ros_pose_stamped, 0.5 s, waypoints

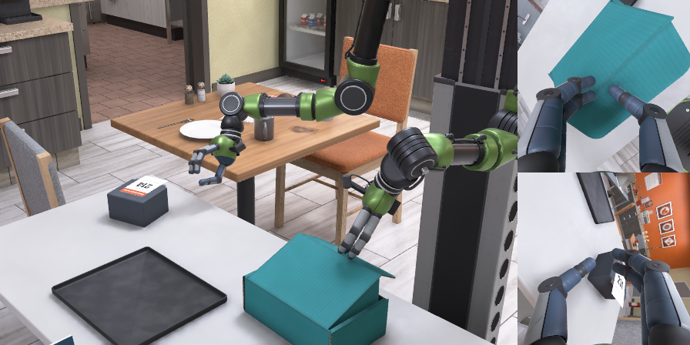R 444 -530 107, 94 8 -32, 33 -29 90, 22, tips 0 -20 145, 12 19 146, -12 19 147. L 579 30 153, 54 -22 -81, -77 -54 -36, 18, tips 0 16 144, 12 -20 146, -12 -18 145. Base. Camera 1567 643 825, -69 -60 -40, -65 76 -1
right_pose: {position: {x: 0.4444, y: -0.5300, z: 0.1073}, orientation: {x: 0.639, y: 0.502, z: 0.488, w: 0.318}}
right_gripper: {position: 0.0222}
right_thumb: {thumb_x: 0.0000, thumb_y: -0.0204, thumb_z: 0.1453}
right_index: {index_x: 0.0115, index_y: 0.0189, index_z: 0.1463}
right_middle: {middle_x: -0.0115, middle_y: 0.0187, middle_z: 0.1466}
left_pose: {position: {x: 0.5788, y: 0.0302, z: 0.1525}, orientation: {x: -0.823, y: 0.480, z: -0.302, w: 0.041}}
left_gripper: {position: 0.0180}
left_thumb: {thumb_x: 0.0000, thumb_y: 0.0159, thumb_z: 0.1444}
left_index: {index_x: 0.0115, index_y: -0.0200, index_z: 0.1460}
left_middle: {middle_x: -0.0115, middle_y: -0.0184, middle_z: 0.1455}
base: {forward: 0.0000, left: 0.0000, turn_left: 0.000}

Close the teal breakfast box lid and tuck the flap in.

right_pose: {position: {x: 0.4460, y: -0.6618, z: 0.0866}, orientation: {x: 0.525, y: 0.627, z: 0.448, w: 0.360}}
right_gripper: {position: 0.0225}
right_thumb: {thumb_x: 0.0000, thumb_y: -0.0211, thumb_z: 0.1458}
right_index: {index_x: 0.0115, index_y: 0.0189, index_z: 0.1472}
right_middle: {middle_x: -0.0115, middle_y: 0.0191, middle_z: 0.1467}
left_pose: {position: {x: 0.6287, y: 0.0738, z: 0.1653}, orientation: {x: -0.918, y: 0.284, z: -0.245, w: -0.131}}
left_gripper: {position: 0.0043}
left_thumb: {thumb_x: 0.0000, thumb_y: 0.0090, thumb_z: 0.1454}
left_index: {index_x: 0.0115, index_y: -0.0117, index_z: 0.1466}
left_middle: {middle_x: -0.0115, middle_y: -0.0110, middle_z: 0.1464}
base: {forward: -0.0001, left: 0.0003, turn_left: 0.000}
